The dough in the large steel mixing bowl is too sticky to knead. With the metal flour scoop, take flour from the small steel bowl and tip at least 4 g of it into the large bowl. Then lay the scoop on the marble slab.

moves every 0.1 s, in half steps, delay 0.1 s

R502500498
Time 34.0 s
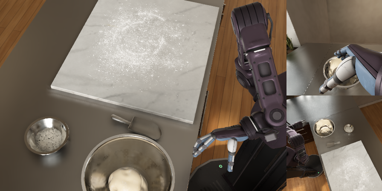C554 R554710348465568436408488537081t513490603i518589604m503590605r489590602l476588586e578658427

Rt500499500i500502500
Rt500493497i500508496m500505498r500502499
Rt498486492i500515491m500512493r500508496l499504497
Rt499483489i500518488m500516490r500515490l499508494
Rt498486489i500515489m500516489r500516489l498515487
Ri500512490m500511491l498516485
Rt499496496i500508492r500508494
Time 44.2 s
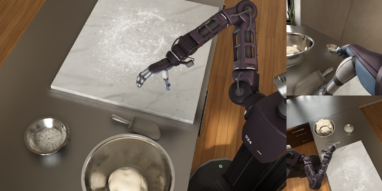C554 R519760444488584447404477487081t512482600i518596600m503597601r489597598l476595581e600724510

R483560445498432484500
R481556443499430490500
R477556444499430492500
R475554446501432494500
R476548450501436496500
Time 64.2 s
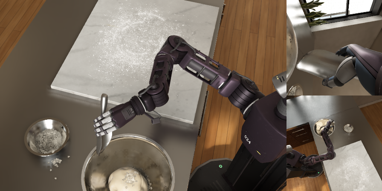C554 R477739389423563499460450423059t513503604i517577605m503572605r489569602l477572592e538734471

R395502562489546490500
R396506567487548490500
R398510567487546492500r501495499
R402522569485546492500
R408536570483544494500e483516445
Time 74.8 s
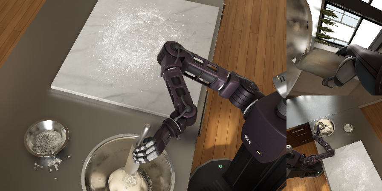C554 R504746372406534490500472404059t513503604i517577605m504572605r490569602l477572592e535736465

R427470545467512457500e517504541
R410490552474522468500
R397498559481530475500
R391502562487534480500
R391504562488534484500
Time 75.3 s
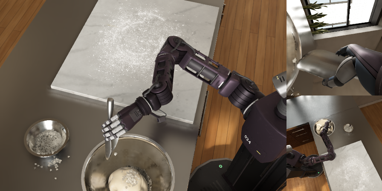C554 R480739387423563491469451419059t513503604i517577605m504572605r489569602l477572592e538737473

R392504564490534486500e494502487
R394504564489536488500e491496479
R394504566489536490500e486500470
R396508567491536491500e483504461
R400522567491534493500e482506457
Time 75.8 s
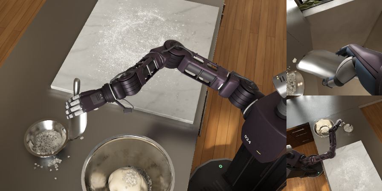C554 R451741405432573507439449439059t513503604i517577605m504572605r489569602l477572592e535738469

R404536566491534493500
R415556561493532495500
R424572554495528495500
R439574546496524497500
R457568535498518500500
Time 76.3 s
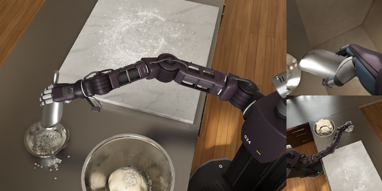C554 R429753421440578518422450462059t513503604i517577605m504572605r489569602l477572592e530742456

R473554523500512502500
R482538514502508500500
R493520507
hold
hold
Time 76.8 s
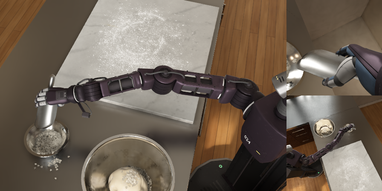C554 R420766428443579523418450471059t513503604i517577605m504572605r489569602l477572592e528749447

hold
hold
Rt501541491
hold
hold
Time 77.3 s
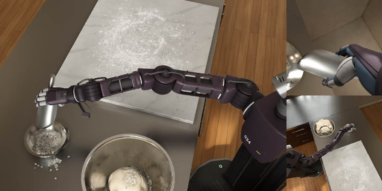C554 R420766428443579523419450471059t513503604i517577605m504572605r489569602l477572592e528749447

R506526499504500503500
R506556497508500503500
R505572497510500503500
R505570495510500503500r501494500e498526502
R504552499498500500500e502520502
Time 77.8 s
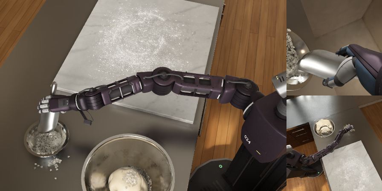C554 R421776428442577527419450469059t512503604i517577605m503572605r489570602l477572592e527754449

R504528503482498498500
R501516504473496494500
R502512502469496492500
R503508492475496493500
R506506485482494496500
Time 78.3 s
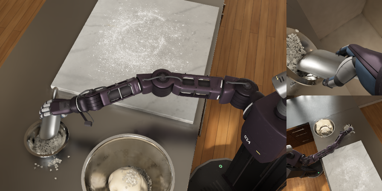C554 R420786427445583511418448476059t512503604i517577605m503572605r490569602l477572592e527758450

R507502479488492498500
R509500479492492499500
R509500477494492499500t503541492r500495499
R509500477496490499500
R511498475496490499500
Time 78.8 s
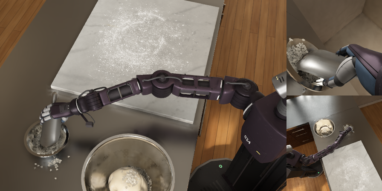C554 R421788422446584500418448475059t512503604i517577605m503572605r490569602l477572592e527759450

R511498477494492497500
R510500485487498494500
R507500491479502493500
R506500497475504493500
R506496499473506490500
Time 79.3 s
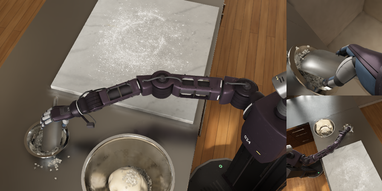C554 R423788417450586487417448479059t513503604i517577605m503572605r489569602l477572592e527760450

R506494499475508491500
R506496499475510493500
R506498497473512492500
R506498497471512492500
R506492501471510494500
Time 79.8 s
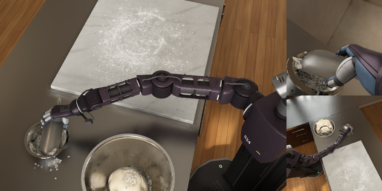C554 R423788416455584470412453499059t513503604i517577605m503572605r489569602l477572592e528761451

R505486505473508494500
R505476507475508495500
R505468509475508495500e502486514
R505466507476506497500
R503470506480504497500
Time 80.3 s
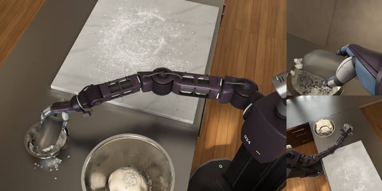C554 R424783418457577453410460517059t513503604i517577605m503572605r489569602l477572592e528760454

R504482503
R504492501
R504496501500502500500
hold
hold
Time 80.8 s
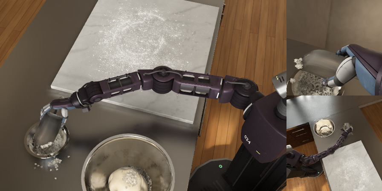C554 R424780418457574449410462521059t513503604i517577605m503572605r489569602l477572592e528759455

hold
hold
R504496499502500502500
R505490507510502503500
R506482515520504503500
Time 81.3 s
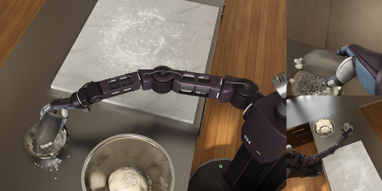C554 R423780418456574449410462521059t513503604i517577605m503572605r489569602l477572592e528759455

R506476519530506504500
R505472521536508505500
R503474521536508503500
R504476519536508503500
R504478517536508503500
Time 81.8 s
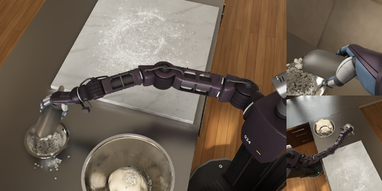C554 R423774425451584475413454514059t513503604i517577605m503572605r489569602l477572592e529754456

R502478514536508503500
R500480512538508503500
R501482508536508503500m500488497r501496500
R501488506536508501500
R501496504536508501500
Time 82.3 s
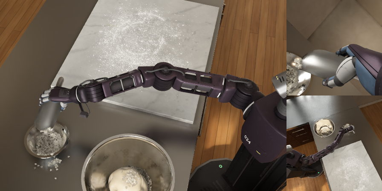C554 R423770429449586505414449505059t513503604i517577605m503572605r489569602l477572592e528750452

R501514494536504501500
R502536486534502499500
R502556484526500500500
R504564488518500500500e496526481
R503552494500500500500
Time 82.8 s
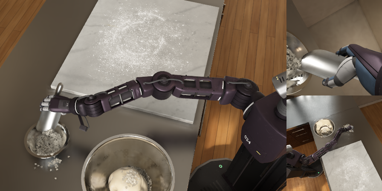C554 R422779428449579534414449491059t513503604i517577605m503572605r490569602l477572592e527753443

R501530494484500500500
R501518492478500501500
R502510486478500501500
R503506480484500500500
R503502474488500500500
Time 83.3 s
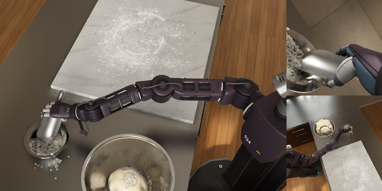C554 R422786426449583524414448498059t513503604i517577605m503572605r490569602l477572592e527757442

R506500473492502501500
R510500473494504501500
R512500473496502501500
R514498472496502499500
R516498472496502499500
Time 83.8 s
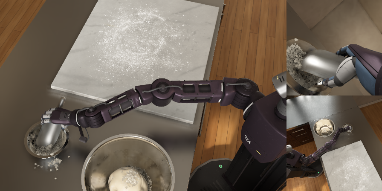C554 R423788418449584518415448503059t513503604i517577605m503572605r490569602l477572592e527758439

R516498474494502501500
R510500485486502502500
R505500495478500501500
R502500498474500500500
R502498500472500500500
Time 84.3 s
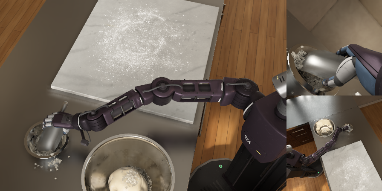C554 R425788414449586508415449511059t513503604i517577605m503572605r490569602l477572592e527758440

R502496500471500502500
R502494500471500502500
R502496500471500502500
R502496500471500502500
R503494505471500502500
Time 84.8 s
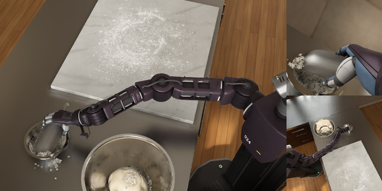C554 R424788413448584485416453525059t513503604i517577605m503572605r490569602l477572592e527759445

R505488509471500502500e502498531
R505476511471500502500e504492529
R505468511471500502500
R505468509475500503500
R503472508482500502500
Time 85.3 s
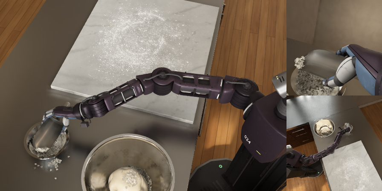C554 R424784415447577465416459536059t513503604i517577605m503572605r490569602l477572592e528758453

R504480503490500501500
R504490501
hold
hold
hold
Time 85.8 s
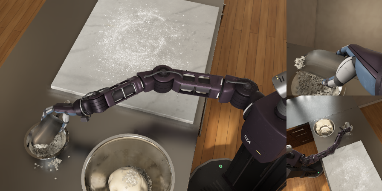C554 R424780415447574459416462539059t513503604i517577605m503572605r490569602l477572592e528758455

hold
R512486498496496501500
R523474497492492501500
R533460494490488501500
R542452492488484500500
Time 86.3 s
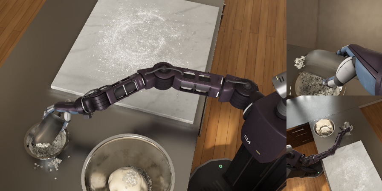C554 R427777415448572454415463538059t513503604i517577605m503572605r490569602l477572592e529757458

R554442487488480498500
R563438482490478499500
R574442478494474499500e525476554
R582452473498472500500
R591468468500470500500
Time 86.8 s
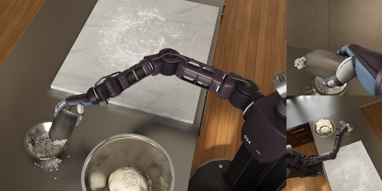C554 R441763411458568440409466525059t513503604i517577605m503572605r490569602l477572592e534752472

R598480465504470503500
R604486462509470505500
R607484458515472508500
R607480454520474513500
R605474452526472518500
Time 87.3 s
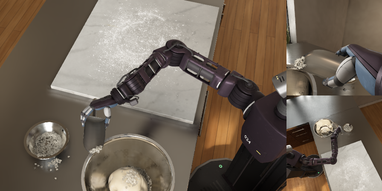C554 R467758402471570435408462499059t513503604i517577605m503572605r490569602l477572592e540752483

R591468452533470525500e504476501
R571466453538468531500
R542470459541470538500
R518476468541472542500
R514484470542474548500
